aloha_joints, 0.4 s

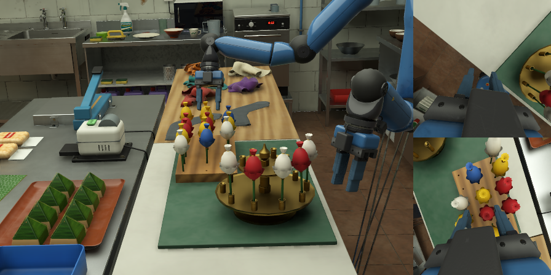R joints 6 36 65 25 -99 -83, 653 -179 206, 6 42 -91, 99 -15 0, 54. L joints 52 1 122 6 -109 -19, 333 502 218, 21 12 -97, 50 -87 0, 38. Torso joints 842. Base. Camera 605 1625 738, 3 -94 -34, -100 -2 -4
[0.901, 0.019, 2.124, 0.098, -1.911, -0.336, 0.40, 0.100, 0.627, 1.138, 0.438, -1.728, -1.441, 0.58, 0.842, 0.000, 0.000, 0.000]

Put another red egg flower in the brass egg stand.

[0.900, 0.019, 2.124, 0.097, -1.911, -0.335, 0.40, 0.116, 0.649, 1.086, 0.436, -1.697, -1.452, 0.58, 0.842, 0.000, 0.000, 0.000]
